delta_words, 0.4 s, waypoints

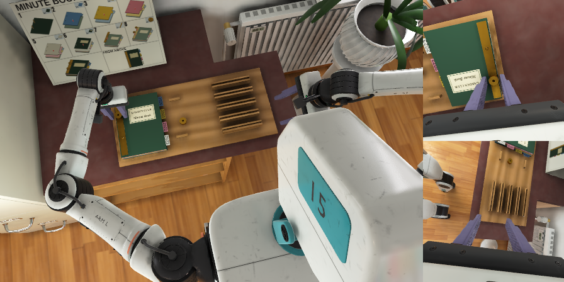R 214 925 351, -34 93 13, -21 -21 95, 65. L -316 1058 383, 0 100 0, -99 0 -15, 34. Base. Camera 1913, 0 96 26, 100 0 0

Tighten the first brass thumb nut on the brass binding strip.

R right 0 tipaway 0 L right 0 ccw 36 B500500500
